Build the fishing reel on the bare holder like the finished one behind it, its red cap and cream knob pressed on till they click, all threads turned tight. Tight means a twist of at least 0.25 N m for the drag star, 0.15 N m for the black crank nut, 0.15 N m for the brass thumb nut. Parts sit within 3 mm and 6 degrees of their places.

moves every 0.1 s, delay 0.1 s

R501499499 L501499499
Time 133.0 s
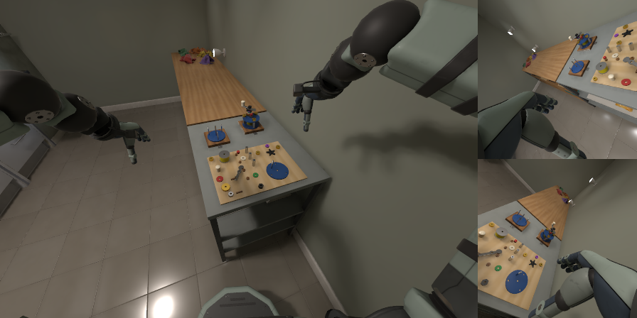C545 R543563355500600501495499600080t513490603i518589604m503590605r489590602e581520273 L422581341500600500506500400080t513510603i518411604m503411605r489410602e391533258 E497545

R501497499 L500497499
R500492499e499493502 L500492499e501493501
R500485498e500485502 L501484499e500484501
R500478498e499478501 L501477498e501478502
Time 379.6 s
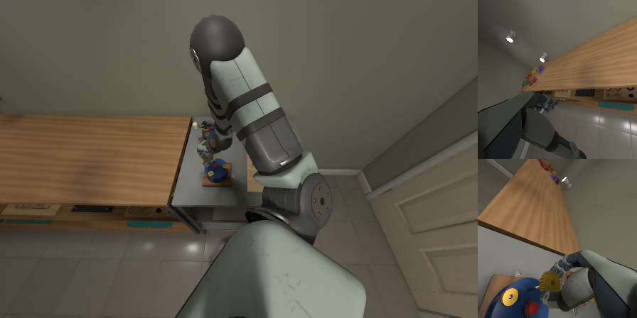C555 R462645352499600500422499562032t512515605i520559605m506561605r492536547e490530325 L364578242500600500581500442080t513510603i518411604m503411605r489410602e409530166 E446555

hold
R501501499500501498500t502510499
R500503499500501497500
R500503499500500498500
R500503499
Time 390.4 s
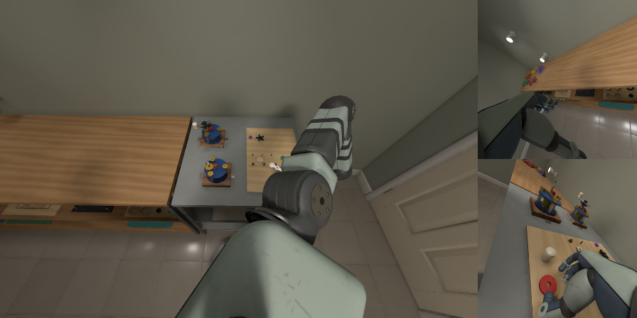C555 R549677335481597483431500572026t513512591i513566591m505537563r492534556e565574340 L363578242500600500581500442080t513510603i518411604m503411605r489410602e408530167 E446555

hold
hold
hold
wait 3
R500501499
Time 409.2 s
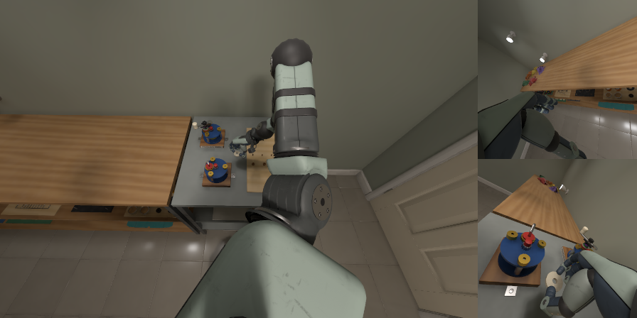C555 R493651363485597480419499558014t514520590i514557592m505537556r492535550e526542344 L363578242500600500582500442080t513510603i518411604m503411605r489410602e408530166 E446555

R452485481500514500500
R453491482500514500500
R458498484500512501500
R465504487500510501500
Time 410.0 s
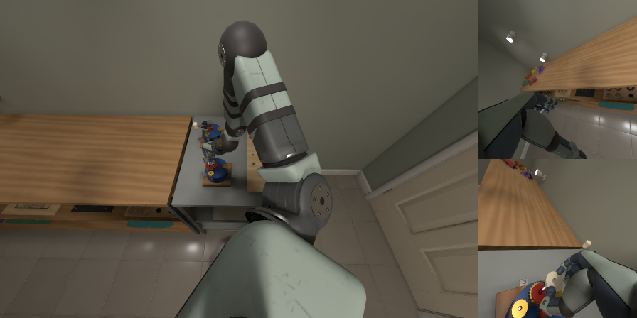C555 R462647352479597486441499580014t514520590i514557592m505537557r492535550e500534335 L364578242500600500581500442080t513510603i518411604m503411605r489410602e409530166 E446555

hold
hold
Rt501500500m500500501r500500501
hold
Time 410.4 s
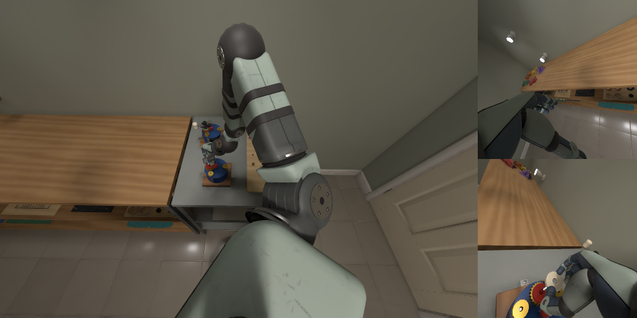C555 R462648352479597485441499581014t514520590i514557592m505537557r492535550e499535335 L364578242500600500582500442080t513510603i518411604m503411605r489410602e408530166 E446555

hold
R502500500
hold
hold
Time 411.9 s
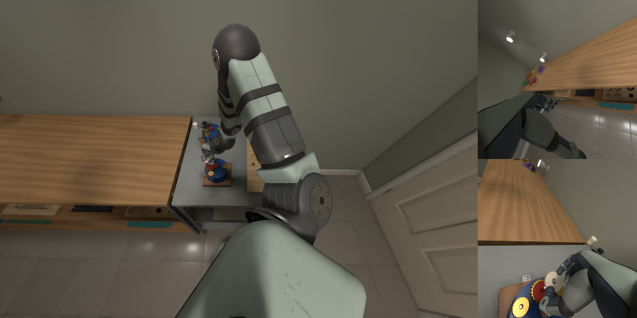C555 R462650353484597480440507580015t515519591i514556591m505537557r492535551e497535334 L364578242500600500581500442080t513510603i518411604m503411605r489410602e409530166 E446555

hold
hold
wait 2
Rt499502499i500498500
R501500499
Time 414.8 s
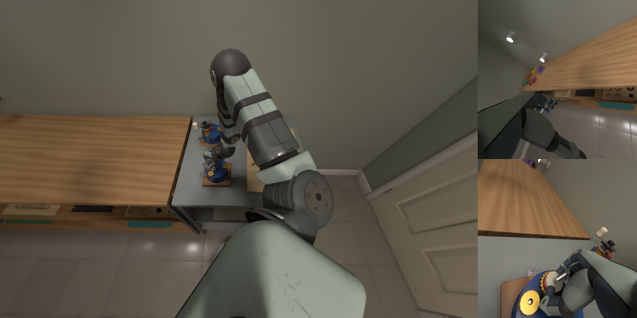C555 R461661353484597480441507580015t515519590i514557591m505537557r492535551e494546339 L364578242500600500581500442080t513510603i518411604m503411605r489410602e408530167 E446555

Rt500498500i500501500
Ri500502500
Rt499496500i499505501
Rt499496500
Rt500498500i499505501
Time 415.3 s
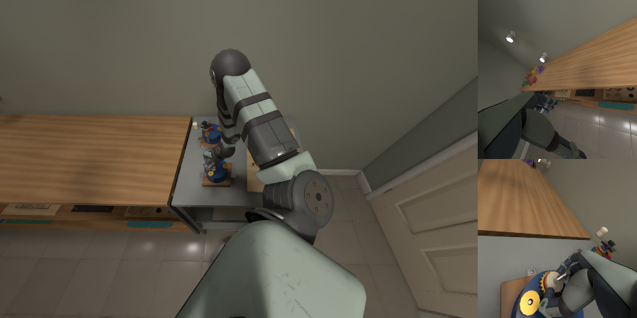C555 R462662353484597480441507580019t514516590i514558591m505537557r492535551e494546339 L364578242500600500581500442080t513510603i518411604m503411605r489410602e409530166 E446555

Rt500501500i499504501
Rm500500503r500499502
Ri500500499m500500504r500499503
Ri500499499r500499504
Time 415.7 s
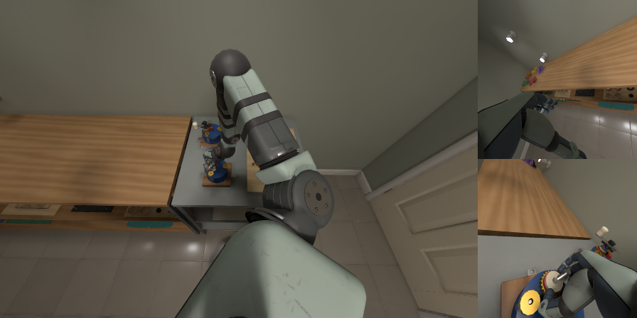C555 R462662353484597480441507580021t514516590i513563592m505536559r492534552e494546339 L364578242500600500581500442080t513510603i518411604m503411605r489410602e409530166 E446555

Ri500499500m500500502
R501499500
Ri500501500m500500501
R501495500t499499500
R501489499
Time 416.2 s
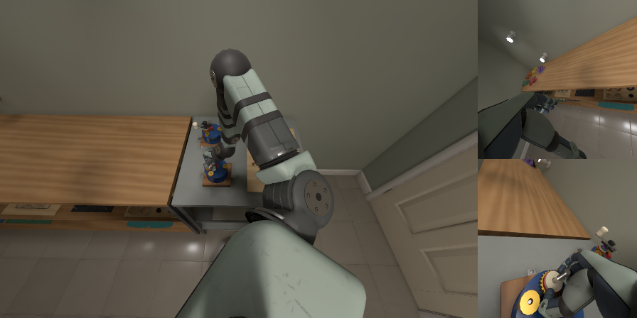C555 R462662353484597480441507580021t514516590i514563591m505536562r492533555e494546339 L364578242500600500581500442080t513510603i518411604m503411605r489410602e409530166 E446555

R501478499
R504469500500501500500
R514469502500504500500
R527475505500508500500
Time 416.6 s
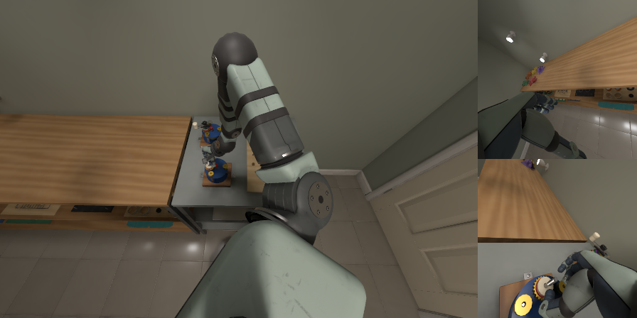C555 R463652353484597480442507581022t513515590i514563591m505537562r492533555e496538336 L364578242500600500581500442080t513510603i518411604m503411605r489410602e409530166 E446555

R540487510501512500500
R548497513501514501500
R553505513501515501500
R553509513501516501500
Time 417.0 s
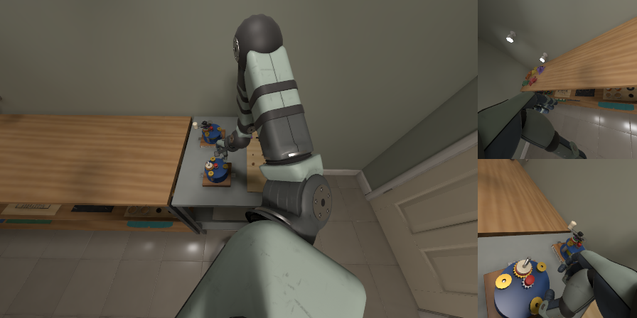C555 R479648358480597484457506590022t513515590i514563591m505537562r492533555e507532336 L364578242500600500581500442080t513510603i518411604m503411605r489410602e409530166 E446555

R553511513501516501500
R552513512501516500500
R551515511501516500500
R551516511502515500500
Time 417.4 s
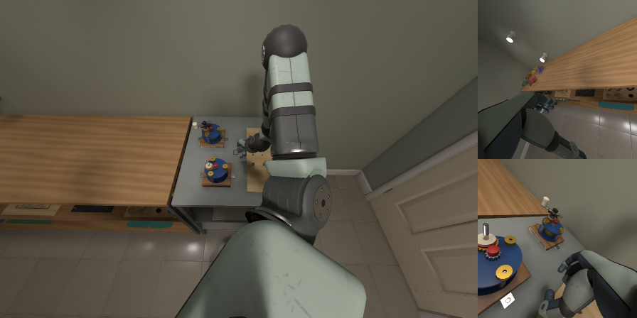C555 R501653363476597490479504598022t513515590i514563591m505537562r492533555e521537342 L363578242500600500581500442080t513510603i518411604m503411605r489410602e408530166 E446555

R551516512502515500500
R551516512501515500500
R550516512501516501500
R550516512502516501500
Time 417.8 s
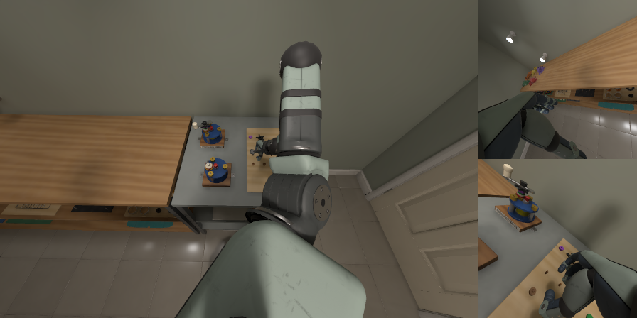C555 R522660369475597497500503600022t513515590i514563591m505537562r492533555e533545345 L363578242500600500581500442080t513510603i518411604m503411605r489410602e408530166 E446555

R550516511502515500500
R550516511501515499500
R550516511501516499500
R548516511502515500500
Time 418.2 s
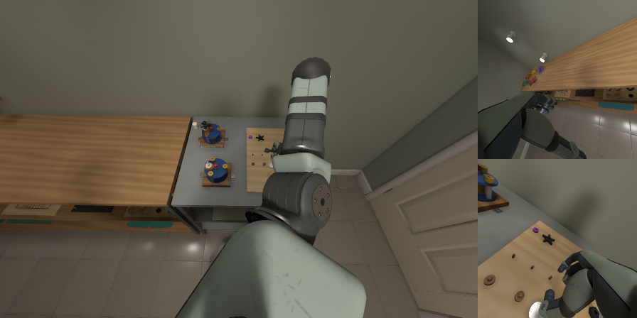C555 R543667374475597505523501597022t513515590i514563591m505537562r492533555e542553347 L363578242500600500581500442080t513510603i518411604m503411605r489410602e408530166 E446555

R541517509502513500500
R532518507501510500500
R518516504501506500500
R508512501
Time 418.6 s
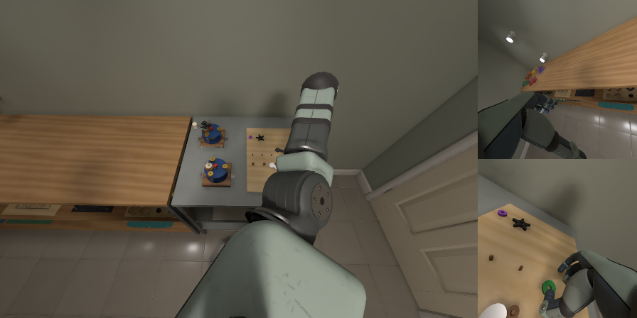C555 R558674378475596511539500592022t513515590i514563591m505537562r492533555e550561346 L363578242500600500581500442080t513510603i518411604m503411605r489410602e408530166 E446555

R502506500500501499500
hold
hold
hold
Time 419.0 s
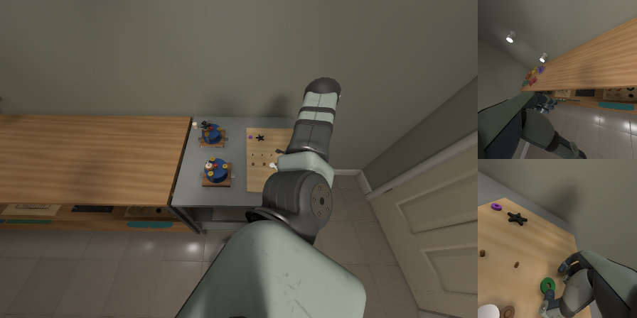C555 R559677379476597511540500592022t513515590i514563591m505537562r492533555e553564345 L363578242500600500582500442080t513510603i518411604m503411605r489410602e408530166 E446555

hold
hold
R500499498
hold
R500499498
R500499498
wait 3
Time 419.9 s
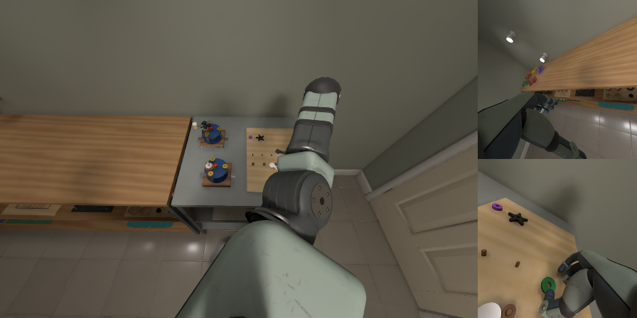C555 R559677378476597511540500592022t513515590i514563591m505537562r492533555e553564345 L363578242500600500581500442080t513510603i518411604m503411605r489410602e408530166 E446555

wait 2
R500501499
R500505499
R500509499
R500512499
R500511499
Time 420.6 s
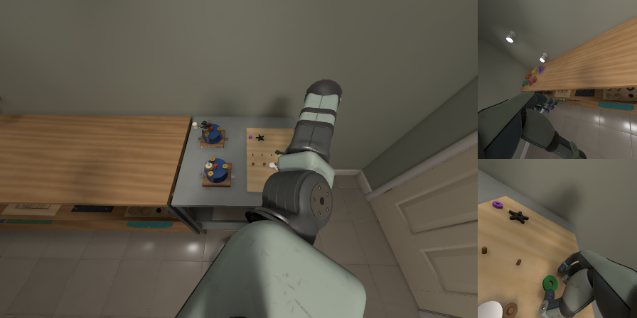C555 R559679378476597511540500592022t513515590i514563591m505537562r492533555e555566345 L363578242500600500581500442080t513510603i518411604m503411605r489410602e408530166 E446555

R500508499
R501504499
R500502499
Rt500500501i500500501
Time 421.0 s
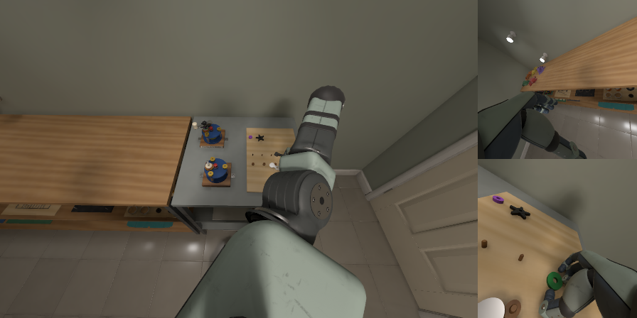C555 R559683379476596511540499592022t513515590i514563591m505537562r492533555e557569344 L363578242500600500581500442080t513510603i518411604m503411605r489410602e408530167 E446555

hold
Rt500501501i500499501
Rt500504501i500496501
hold
Rt501504500i501495500
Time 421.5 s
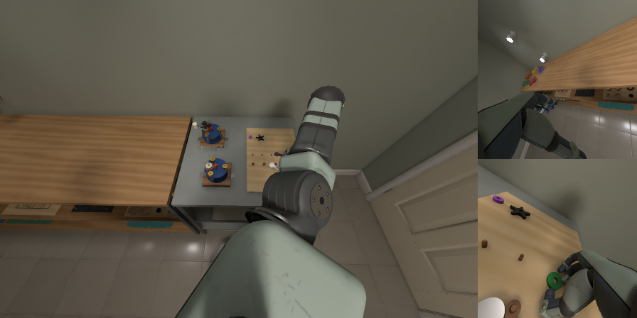C555 R559683379476597511540499592020t514517590i514561591m505537562r492533555e558569344 L363578243500600500581500442080t513510603i518411604m503411605r489410602e408530167 E446555

Ri501495500
Rt500503500i500495500
Ri500496501
Rt499500500i500499500
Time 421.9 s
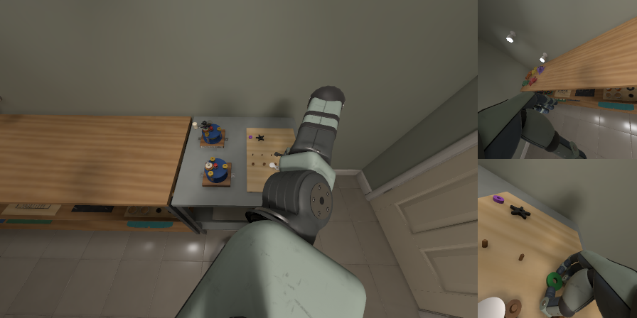C555 R559683379476597511540499592015t514519590i514556591m505537562r492533555e558569344 L363578243500600500581500442080t513510603i518411604m503411605r489410602e408530167 E446555

Rt500503500i500498499m500500498r500501498
Rt500503499i501497498m500500497r500500497
Rt500504500i501495499
Rt500504500m500500497r500500498
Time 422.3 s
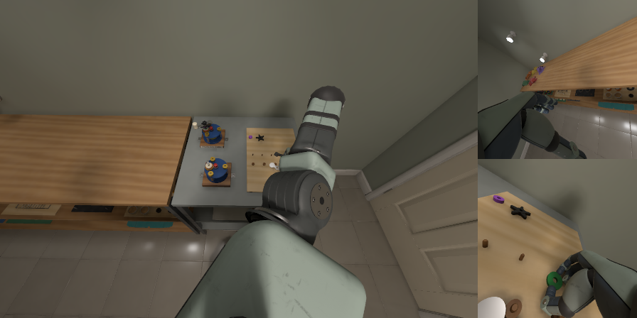C555 R559683379476597511540500592013t514520590i515556591m505537560r492534553e558569344 L363578243500600500581500442080t513510603i518411604m503411605r489410602e408530167 E446555

Rr500500498
hold
Rt500503499m500500497r500500498
hold
R501500500t500502499r500501498
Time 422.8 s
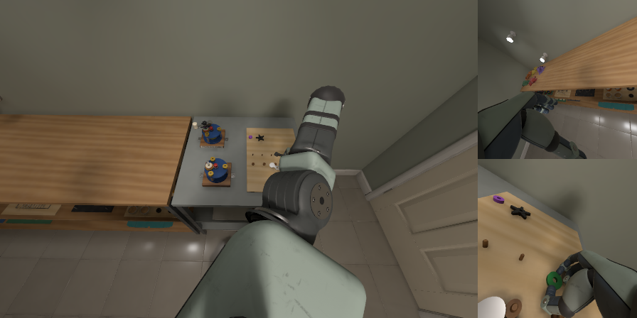C555 R559683379476597511540500592013t514521590i515556591m505537557r492534551e558569344 L363578243500600500581500442080t513510603i518411604m503411605r489410602e408530167 E446555

R501498500i500496499m500501498
R500494500m500501499r500501499
R500490499t499500499i500497499m500500501r500501500
R500488499r500500501
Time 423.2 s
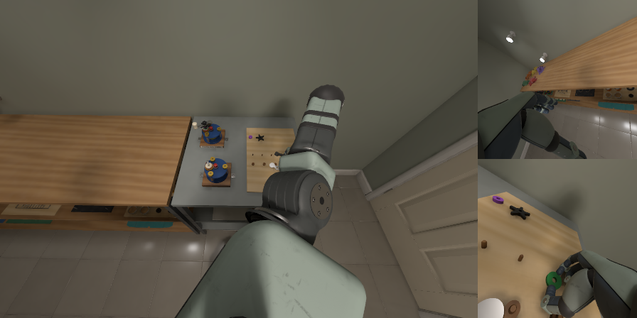C555 R559682378476597511540500592013t514521590i514556592m505537554r492535549e556568344 L363578242500600500582500442080t513510603i518411604m503411605r489410602e408530166 E446555

R499487498t500502500i501496499m500500502
R495484497500499500500i500497499r500500501
R489481496500498500500m500500501r500500501e488482502
R475479493500496500500i500500501m500499506r500499506e484479502
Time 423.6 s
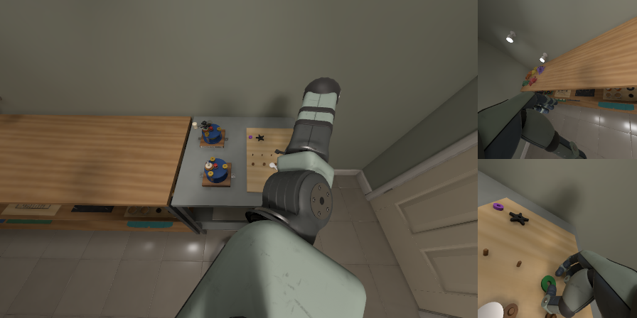C555 R558676378476597511540500592010t514522590i515552591m505537556r492535550e552564346 L363578242500600500581500442080t513510603i518411604m503411605r489410602e408530167 E446555

R462478489501494501500t500503500i500497501
R458480487500493500500t500504500i500496501
R473488491500496500500t500504500i500495500
Rt500504500i500495500
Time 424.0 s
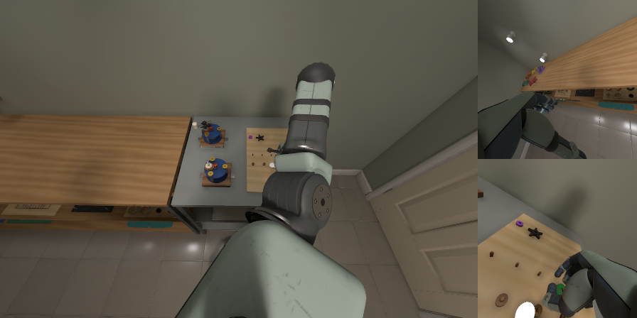C555 R545668375475596509533499594005t514525590i515550592m505536562r492534555e544555346 L363578242500600500582500442080t513510603i518411604m503411605r489410602e408530166 E446555

Ri501495500
Rt500503500i501495499
R501499499t500501500i500498500
R502500499t500497500i499508500
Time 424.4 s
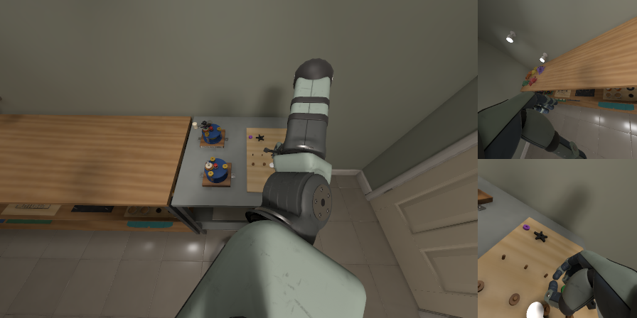C555 R542667374475596509532499595000t514529590i516544592m505536562r492534556e543554346 L363578242500600500581500442080t513510603i518411604m503411605r489410602e408530166 E446555

R506501501t500493500i498513500
R516505503500499500500t499490501i498514500
R527509506500498500500t499489502i498512500
R533513508500497500500t499492500i499508500
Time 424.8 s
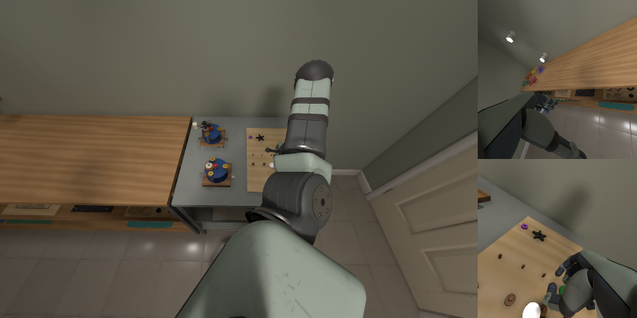C555 R545668375475596509531499595010t514523591i514555592m505536562r492534556e545555347 L363578242500600500581500442080t513510603i518411604m503411605r489410602e408530167 E446555

R531517508500497500500
R523517505
R512514502
R504508500501500500500
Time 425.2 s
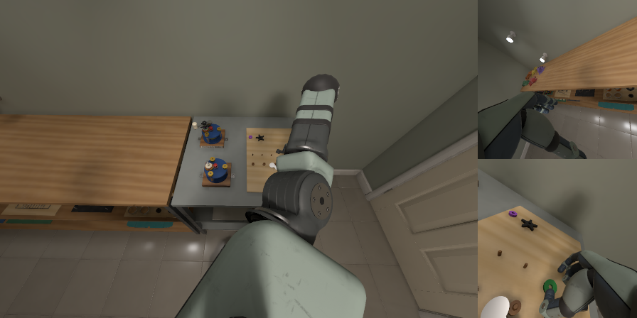C555 R557675378475596507528500596021t513516591i513563592m505536562r492534556e552563345 L363578242500600500581500442080t513510603i518411604m503411605r489410602e408530166 E446555

hold
hold
hold
hold
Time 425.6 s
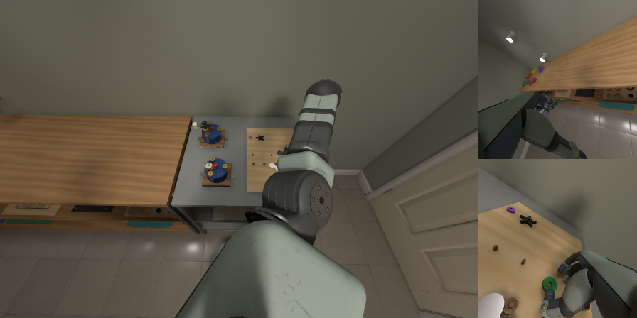C555 R558677378475596508528499596021t513516591i513563592m505536562r492534556e554566345 L363578242500600500582500442080t513510603i518411604m503411605r489410602e408530166 E446555

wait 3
R500502499
R500505499
R501509499
R500512499
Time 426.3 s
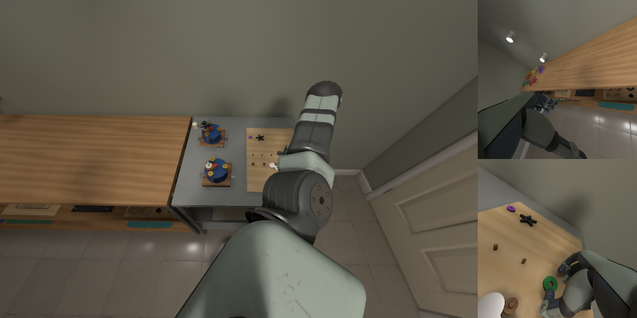C555 R558678378475596508528499596021t513516591i513563592m505536562r492534556e555567345 L363578242500600500581500442080t513510603i518411604m503411605r489410602e408530166 E446555

R500511498
R500508498
hold
hold
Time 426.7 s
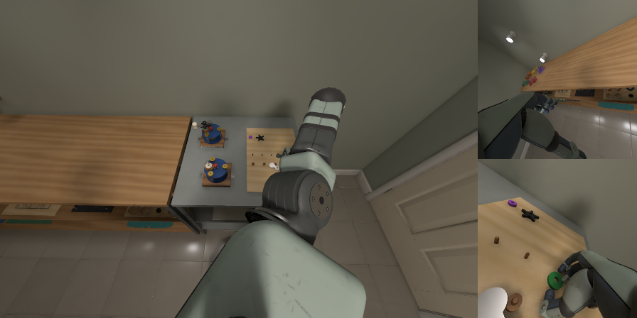C555 R558682378475596508528499596021t513515590i514563591m505536562r492534556e559570343 L363578242500600500581500442080t513510603i518411604m503411605r489410602e408530166 E446555

R501502499
hold
Rt500501501i500499501
Rt501505501i501495501
hold
Ri500495500
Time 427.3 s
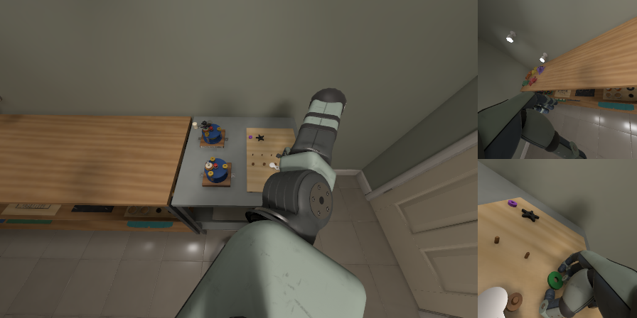C555 R558683379475596508528499596020t514516590i514562591m505536562r492534556e559570344 L363578243500600500582500442080t513510603i518411604m503411605r489410602e408530167 E446555

Ri500495500
Rt500502500i500495500
Rt500503500i500498500
Rt499500500
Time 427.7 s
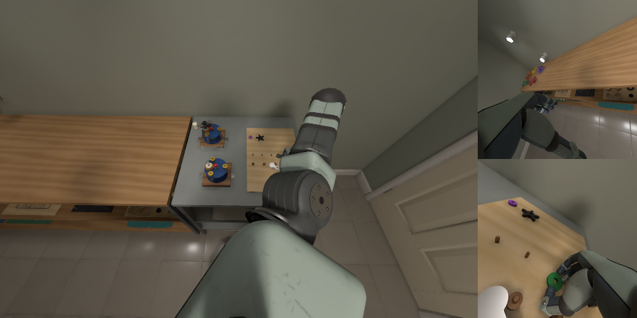C555 R558683379475596508528499596014t514519590i514556591m505536562r492534556e559570344 L363578243500600500581500442080t513510603i518411604m503411605r489410602e408530167 E446555

Rt500503500i501497499m500500498r500500498
Rt500503499m500500497
Rt500504499i501495498r500500497
Rt500504499m500500497
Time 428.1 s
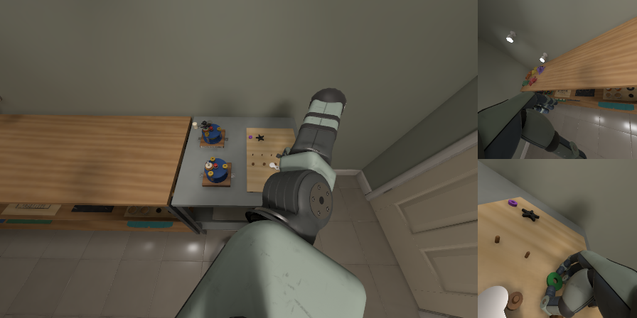C555 R558683379475596508528499596013t515520590i515556591m505536560r492534554e559570344 L363578243500600500581500442080t513510603i518411604m503411605r489410602e408530167 E446555

Rr500500498
hold
Rm500500497r500500498
hold
R501500500t499502499i500495499r500500498
R501498500m500501498r500501498
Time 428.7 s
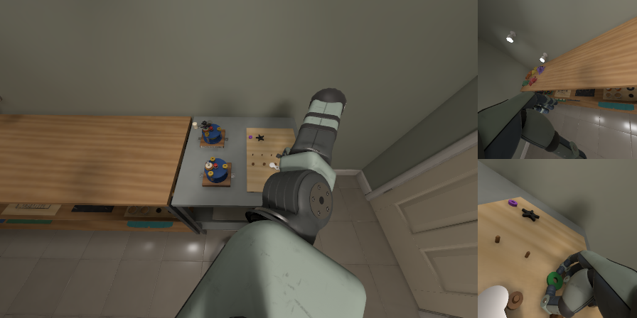C555 R558683378475596508528499596013t515521590i515556591m505536556r492534551e559570344 L363578243500600500581500442080t513510603i518411604m503411605r489410602e408530167 E446555

R501494500i500496499m500501499
R500490500t500501499m500501501r500501500
R500488499m500500502
R499487498r500500501
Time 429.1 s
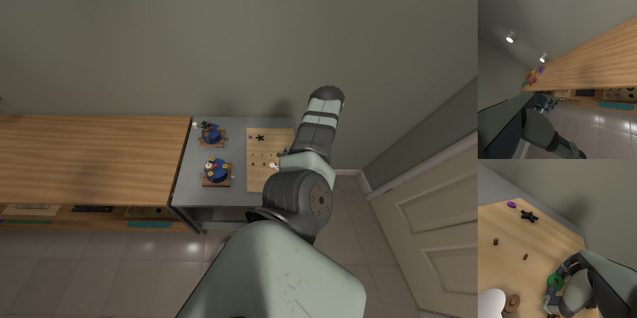C555 R558681378475596508528499596012t514521590i514556592m505537554r492535549e557569344 L363578242500600500581500442080t513510603i518411604m503411605r489410602e408530166 E446555

R495484497500499500500m500499501r500500501
R489481496
R476479493500497500500
R463479489500495500500
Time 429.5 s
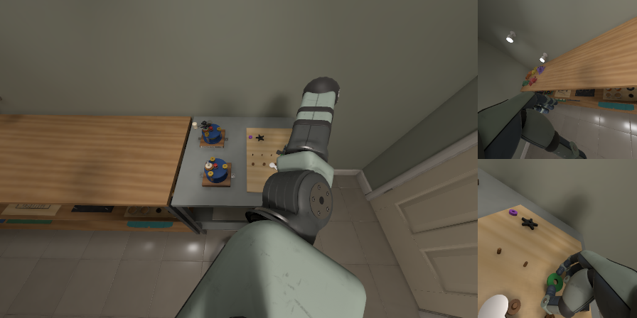C555 R556675378475596508527499596012t514521590i514555591m505537556r492535550e551563346 L363578242500600500582500442080t513510603i518411604m503411605r489410602e408530166 E446555

R454479486500494500500e479476501
R451479485500494501500
R450479485500494501500
R450479485500494500500
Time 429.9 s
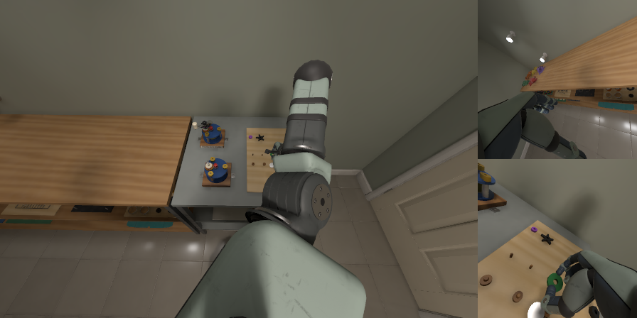C555 R538666373474596506520499598012t514521590i514555591m505536556r492535550e542554347 L363578242500600500582500442080t513510603i518411604m503411605r489410602e408530166 E446555

R449479486500494500500
R449480486500494500500
R450480485500494500500
R450480485500494500500
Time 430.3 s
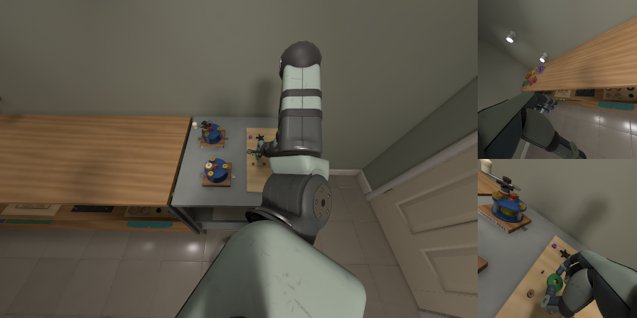C555 R517657367474596504512499599012t514521590i514555591m505536556r492535550e531544345 L363578242500600500582500442080t513510603i518411604m503411605r489410602e408530166 E446555

R450479485500494500500
R450480485500494500500
R450483485500494500500
R449486486500494500500
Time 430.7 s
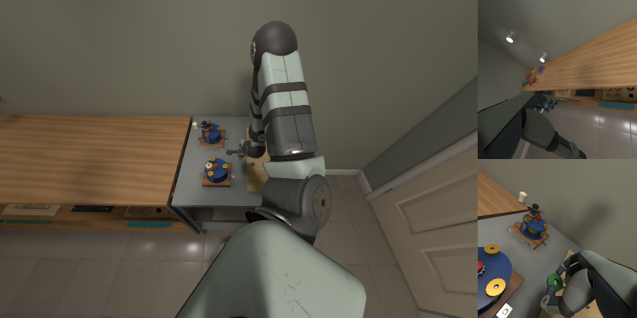C555 R496649361473596502503499600012t514521590i514555591m505536556r492535550e512534339 L363578242500600500582500442080t513510603i518411604m503411605r489410602e408530166 E446555

R448489486500494500500
R449493486500494501500
R454499487499495501500
R463504489500496500500
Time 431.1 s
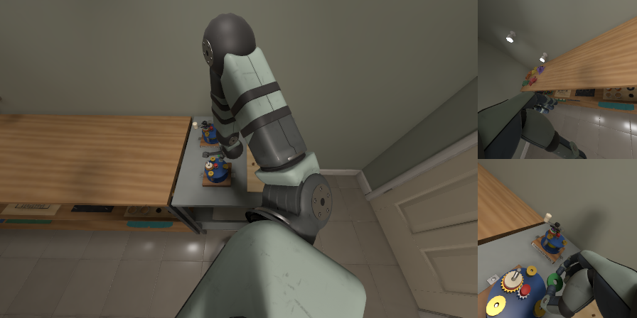C555 R474645355473596499493499600012t514521590i514555591m505536556r492535550e492530328 L364578242500600500582500442080t513510603i518411604m503411605r489410602e409530166 E446555

R477507493500497500500
R489508497
R497505500
R501502500
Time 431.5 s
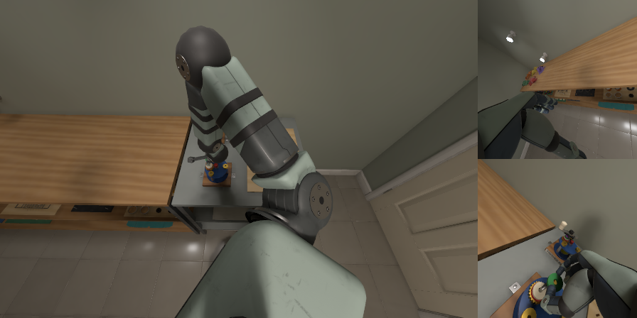C555 R462647352473596498489500599012t514521590i514555591m505536556r492535550e483533323 L364578242500600500581500442080t513510603i518411604m503411605r489410602e409530167 E446555

hold
hold
hold
hold
hold
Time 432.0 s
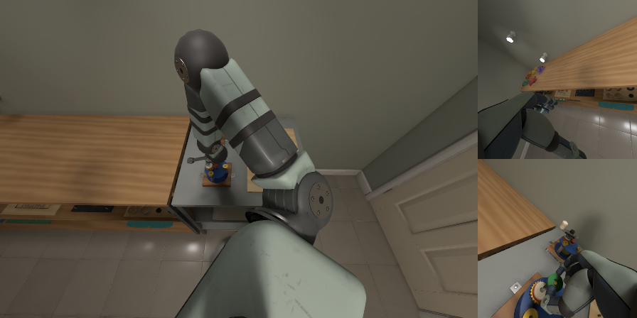C555 R462648352473596498489500599012t514521590i514555591m505536556r492535550e483534323 L364578242500600500581500442080t513510603i518411604m503411605r489410602e409530166 E446555

R502500501
hold
hold
R501499500
